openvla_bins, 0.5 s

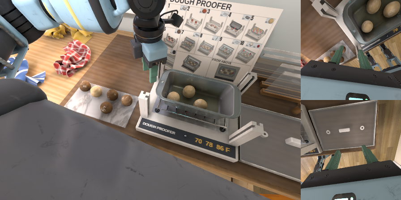R 509 104 275, 2 46 89, 97 19 -12, 66. L -3 -85 423, 0 55 84, 38 77 -51, 46. Base. Head 24 57. Camera 501, 0 -55 -84

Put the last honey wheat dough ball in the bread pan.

128 128 128 128 128 128 152 38 116 141 127 138 142 106 128 128 128 128 128
